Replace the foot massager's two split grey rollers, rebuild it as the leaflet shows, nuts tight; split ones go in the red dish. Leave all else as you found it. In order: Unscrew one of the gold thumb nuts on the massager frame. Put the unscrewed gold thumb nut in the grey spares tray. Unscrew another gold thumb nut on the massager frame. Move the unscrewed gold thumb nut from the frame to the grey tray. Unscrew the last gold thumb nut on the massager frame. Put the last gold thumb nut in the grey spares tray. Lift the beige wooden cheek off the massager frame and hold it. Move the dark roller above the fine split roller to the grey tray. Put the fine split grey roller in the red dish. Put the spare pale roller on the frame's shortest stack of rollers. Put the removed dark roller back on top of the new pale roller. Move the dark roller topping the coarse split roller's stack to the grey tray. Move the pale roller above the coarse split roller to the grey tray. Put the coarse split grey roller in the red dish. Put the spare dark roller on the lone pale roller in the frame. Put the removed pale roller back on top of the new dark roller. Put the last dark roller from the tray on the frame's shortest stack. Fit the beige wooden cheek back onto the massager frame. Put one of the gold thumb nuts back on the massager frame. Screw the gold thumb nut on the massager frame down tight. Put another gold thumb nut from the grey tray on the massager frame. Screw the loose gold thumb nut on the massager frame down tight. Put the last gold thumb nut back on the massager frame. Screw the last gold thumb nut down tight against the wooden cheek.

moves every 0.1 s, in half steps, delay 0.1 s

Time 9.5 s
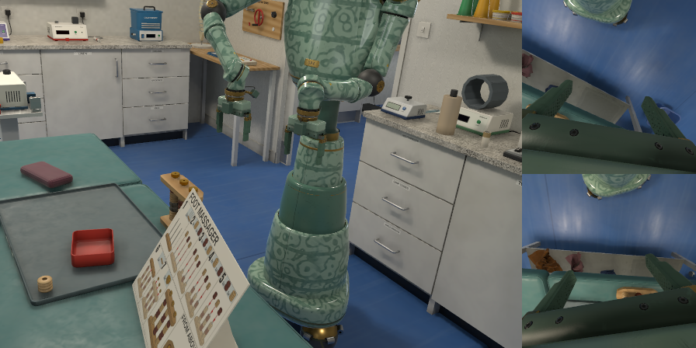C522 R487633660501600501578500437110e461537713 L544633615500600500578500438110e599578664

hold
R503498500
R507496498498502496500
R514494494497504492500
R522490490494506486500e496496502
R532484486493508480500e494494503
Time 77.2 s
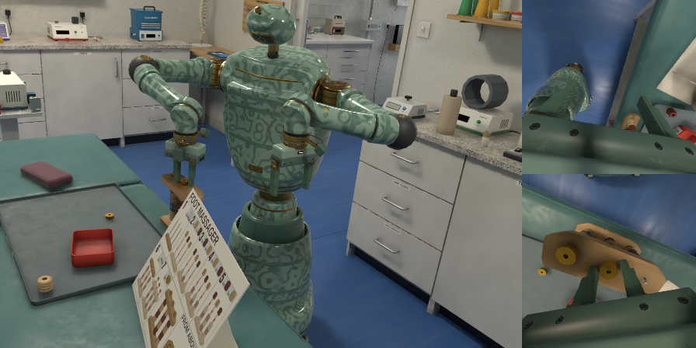C522 R456652591500600500584500445035e413578647 L531632550500600500417500445095e600590566

R499498501500606500500
R500498500500600500500
R500498500499562499500
R501498501499522499500
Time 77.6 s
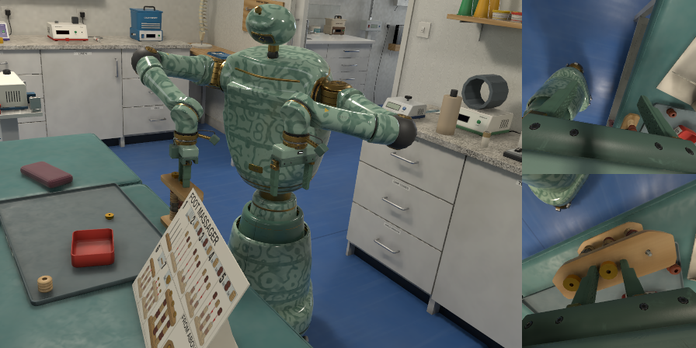C522 R456651591500600500532500405035e415572646 L531632550499600500417500445095e600590566

hold
R500500500500500500486
hold
hold
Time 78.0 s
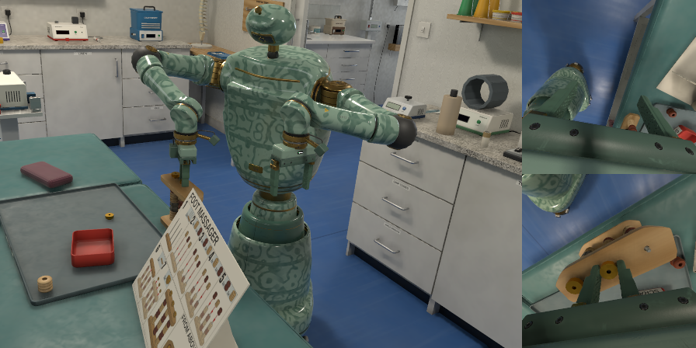C522 R456651592500600500530500405026e415572646 L530632550499600500417500445095e600590566

hold
R500500500500492500494
R500500500500454500500
R501500501500414500500
R500500500500396500500
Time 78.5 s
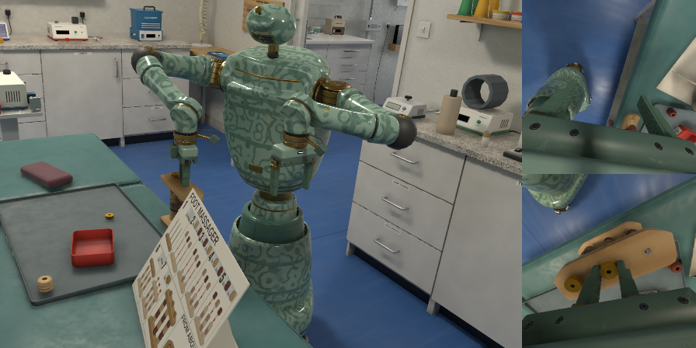C522 R456651591500600500551500414026e414575647 L531632550499600500417500445095e600590566

R500500500501394501500
R500500500501392501500
R500500500501394501500
R499500501501392501500
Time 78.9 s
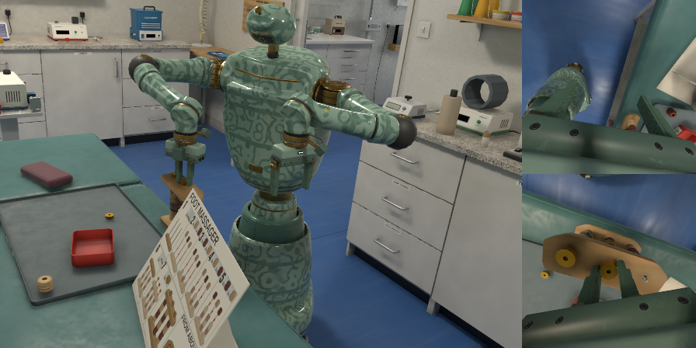C522 R456651591500600500597500477026e412582647 L531632550499600500417500445095e600590566

R499500501500392500500
R500500503501394499500
R499502501503394500500
R499502501501394501500
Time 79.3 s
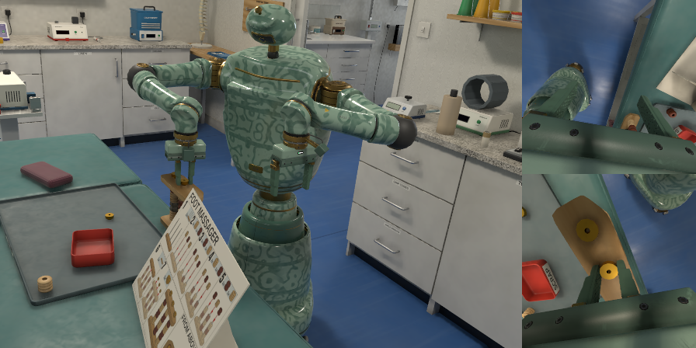C522 R457651591501600500584499554026e411589648 L531632550499600500417500445095e600590566

R499502501500392500500
R499502501500392500500
R499502501501394501500e501538501
R499502501501394501500
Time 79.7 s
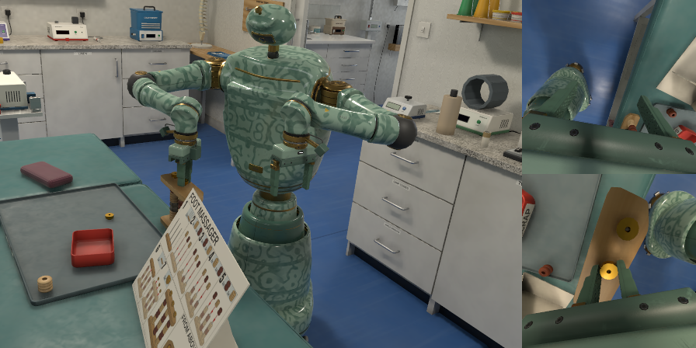C522 R456651591500600500519500598026e411596648 L531632550499600500417500445095e600591566

R499502501501392501500
R500502503500392500500
R500502503500394500500
R499502501501394501500
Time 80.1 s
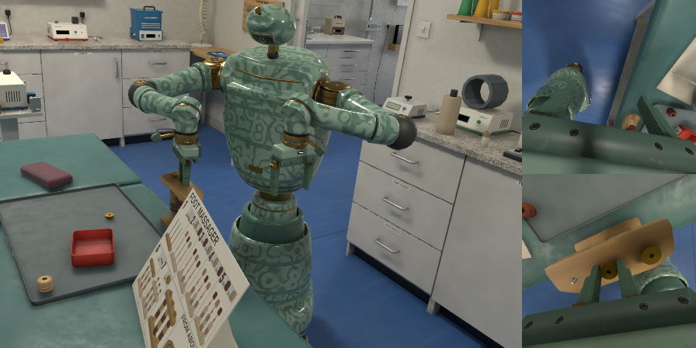C522 R457651591500600500442500581026e412602649 L531632550499600500417499445095e600591566

R499502501501392501500
R499504501503392500500e513538501
R499504501503394500500
R500504500500394500500
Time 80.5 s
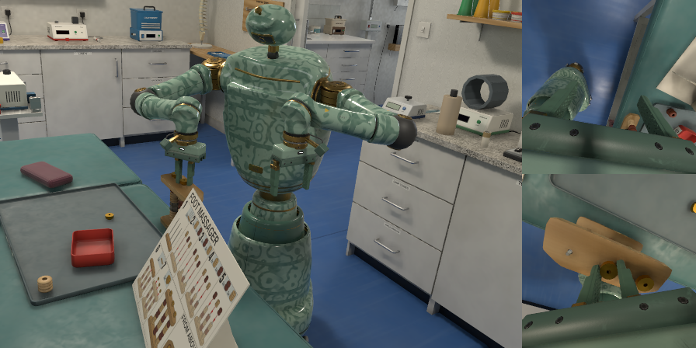C522 R456651591500600500401500515026e414609649 L531632550499600500417499445095e600591566

R500504500500394500500
R500504500500392500500
R500504500500400500500e517536502
R500504500500438500500
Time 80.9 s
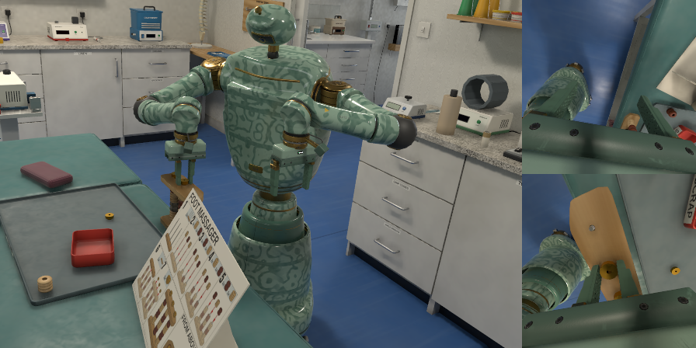C522 R456651591500600500420500439026e417615649 L531632550499600500417500445095e600590566

R500504500500478500500
R500504500500496500500
hold
R500500500
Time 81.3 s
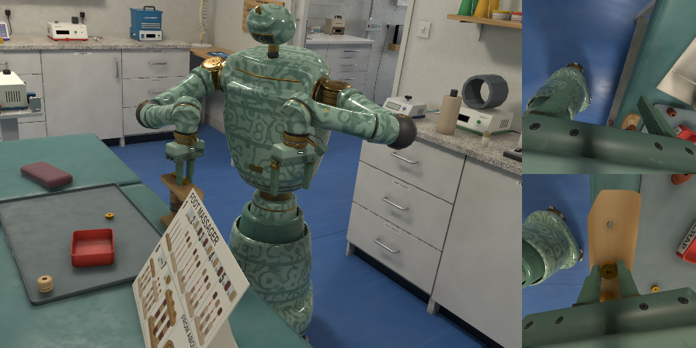C522 R456651591500600500433500425026e417616649 L531632550499600500417499445095e600590566

hold
hold
hold
R500500500500500500500
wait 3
R500500500500500500510
R500500500500500500509
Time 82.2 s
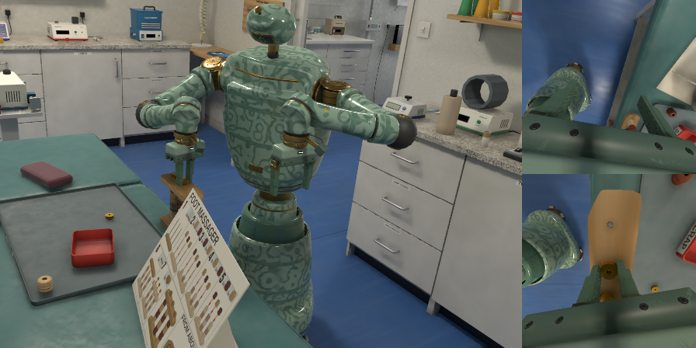C522 R456651591500600500433500425026e417616649 L531632550499600500417499445095e600590566

hold
R501500501500530500500
R500502503500572500500
R500502503500598500500
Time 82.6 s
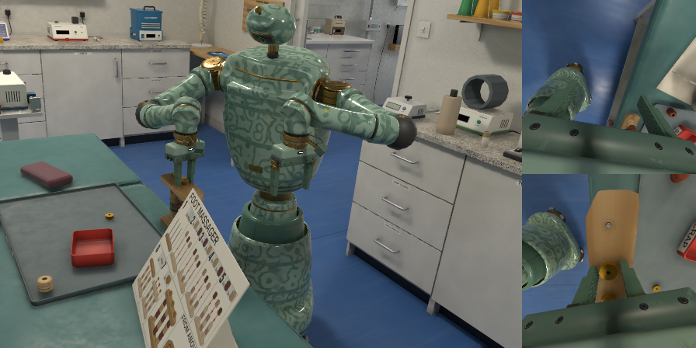C522 R456651591500600500422500437035e416614649 L531632550499600500417500445095e600590566

R501500501499606501500
R500498500499608501500e490474499
R500498500497606500500
R501498501499606499500
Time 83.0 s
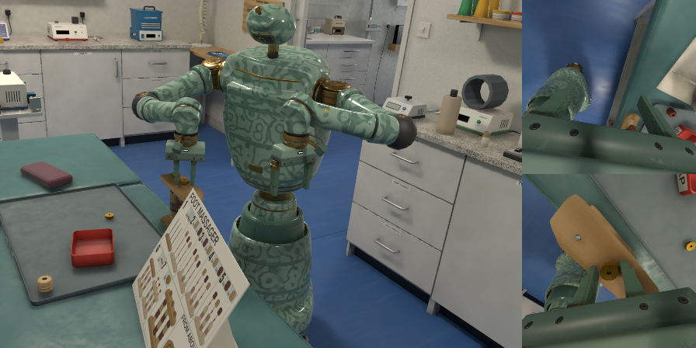C522 R456652591500600500401500512035e414608649 L531632550499600500417500445095e600590566

R501498501499606499500
R500498500500608500500
R499498501500606500500
R500498503499606501500
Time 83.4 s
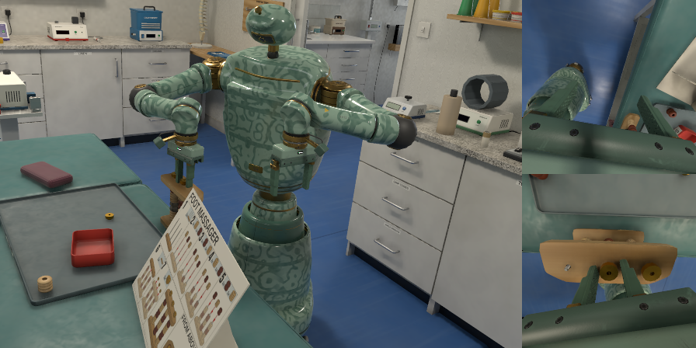C522 R456652591500600500440500580035e412600649 L531632550499600500417500445095e600590566

R501498501499606501500
R500498500499606499500e497476497
R500498500499606499500
R499498501500606500500
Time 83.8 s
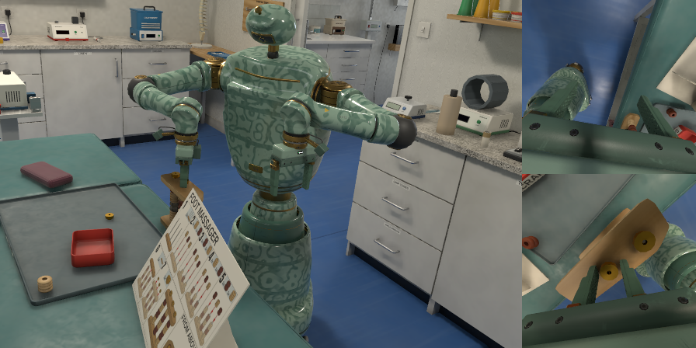C522 R456652591500600500515500599035e411594648 L531633550499600500417500445095e600591566

R501498501500608500500
R501498501500608500500
R501498501497606500500
R500498500497606500500
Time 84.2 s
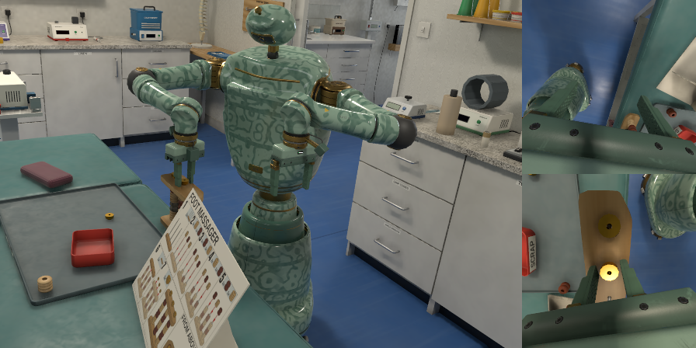C522 R456651591500600500582500557035e411587648 L531632550499600500417500445095e600591566

R500498500500608500500
R500498500500606500500
R501498501499606499500
R501498501499606499500
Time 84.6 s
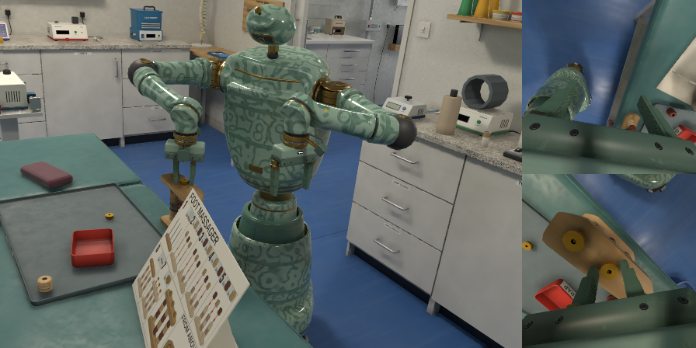C522 R456652591500600500598500481035e413580647 L531632550500600500417500445095e600591566

R501498501500606500500
R500498500500606500500
R500498500497606500500
R501498501497580500500
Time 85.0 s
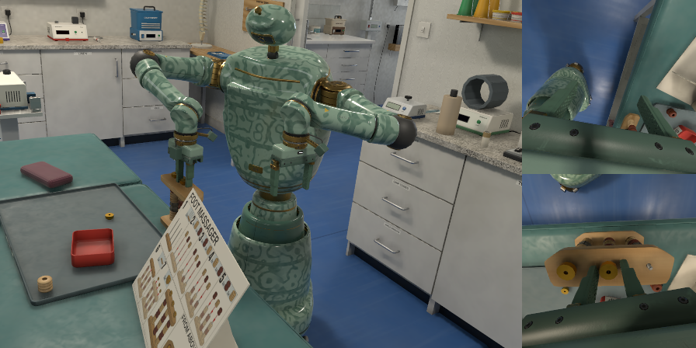C522 R456652591500600500554500416035e415573646 L531632550500600500417500445095e600591566

R500498503500536500500
hold
R500500500500500500486
hold
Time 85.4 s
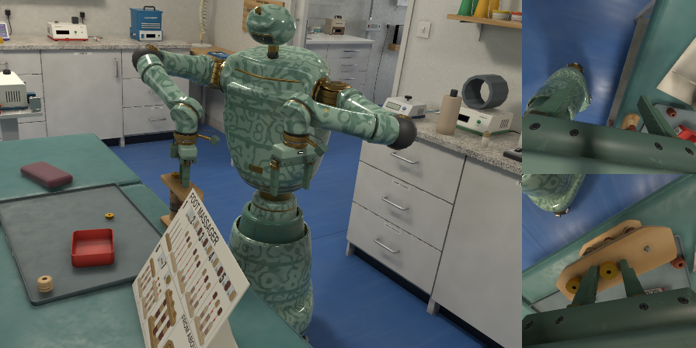C522 R456651591500600500530500405032e416571646 L530632550500600500417500445095e600591566

hold
hold
R500498500500498500494
R501498501500472500500
R501500501500430500500
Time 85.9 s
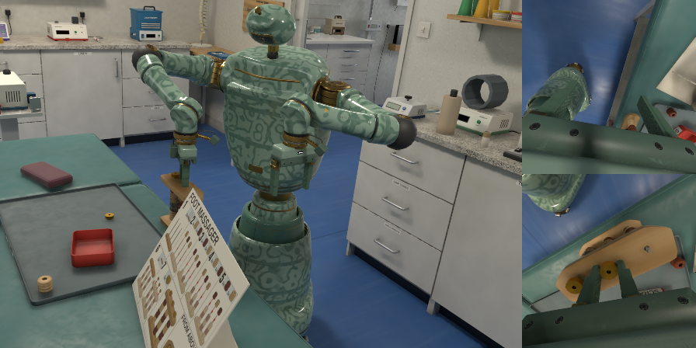C522 R456652592500600500538500408026e415572646 L530632550499600500417500445095e600591566

R501500501500402500500
R501500501501392499500
R501500501503392500500
R501500501503394500500
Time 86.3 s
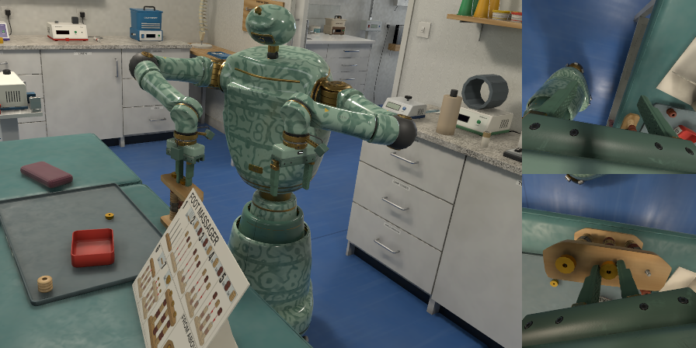C522 R456651591500600500592500460026e413579647 L530632550499600500417500445095e600591566

R499500501500394500500
R499500501500394500500
R500500503501392501500
R499500501501394501500e497540503
